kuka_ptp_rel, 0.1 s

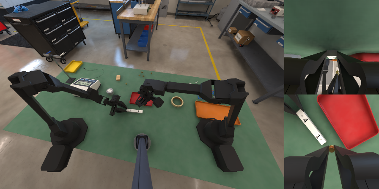R joints 69 27 79 0 72 -163, 234 -16 934, 1 4 -100, 78 -62 -2, 11. L joints 45 15 140 107 44 -152, 224 118 865, -12 -82 -56, 99 -15 1, 19. Head 0 55. Camera -88 0 1508, 57 0 -82, 0 -100 0

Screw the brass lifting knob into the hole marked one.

R: PTP_REL {A1 1.21, A2 1.23, A3 -1.44, A4 0.12, A5 0.96, A6 -0.25}
R: GRIP(6.0)
L: GRIP(14.6)
